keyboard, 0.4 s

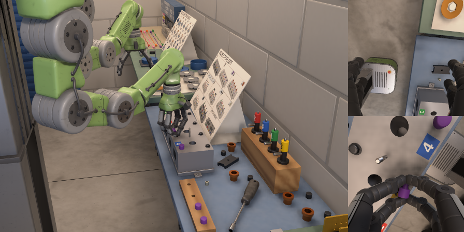R -14 585 1183, 1 100 0, -76 1 -65, 0, tips 18 -6 144, 18 6 144, -18 7 145, -18 -6 144. L -177 482 1592, 0 100 0, 96 0 26, 126, tips 18 74 147, 18 -74 147, -18 -74 147, -18 74 147. Base. Camera 682, -1 41 91, 100 2 0

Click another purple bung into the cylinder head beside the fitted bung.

R> d2 r9 w1 z46 thumb 0 -26 2 index 0 30 4 middle 0 25 4 ring 0 -29 3
